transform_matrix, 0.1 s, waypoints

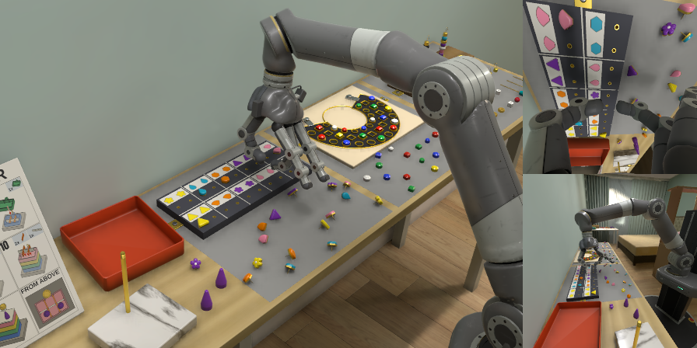R 611 -251 72, -2 22 -98, -94 33 9, 19, tips 0 -22 158, 30 123 159, 0 20 160, -30 124 157. Base. Camera 217 899 939, 27 -76 -59, -93 -37 5
matrix: -0.341 -0.940 -0.020 0.611 -0.918 0.329 0.220 -0.251 -0.200 0.094 -0.975 0.072; gripper: 0.019; thumb: 0.000 -0.022 0.158; index: 0.030 0.123 0.159; middle: 0.000 0.020 0.160; ring: -0.030 0.124 0.157
base: 0.000 0.000 0.000

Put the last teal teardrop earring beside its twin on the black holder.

matrix: 0.252 -0.961 -0.115 0.528 -0.956 -0.229 -0.185 -0.274 0.151 0.157 -0.976 0.072; index: 0.030 0.125 0.157; middle: 0.000 0.021 0.161
base: 0.000 0.000 -0.001
